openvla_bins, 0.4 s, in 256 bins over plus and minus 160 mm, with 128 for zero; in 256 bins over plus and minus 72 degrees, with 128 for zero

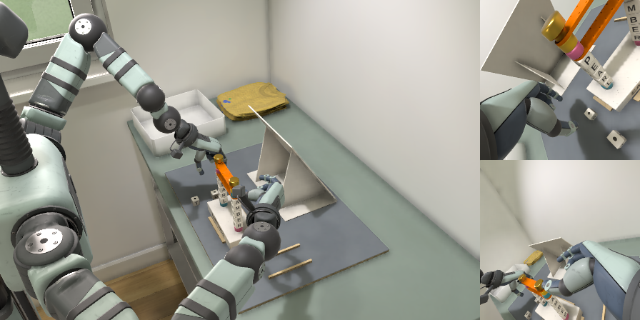R 27 50 1009, -51 -28 81, 84 -36 40, 28, tips 13 11 104, 13 67 105, 5 37 62, -8 34 55. L -77 25 1295, 7 80 59, -96 21 -18, 31, tips 13 -10 104, 13 -69 105, 6 -36 62, -8 -34 55. Base. Camera 1629, -7 -81 -58

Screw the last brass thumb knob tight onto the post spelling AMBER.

done
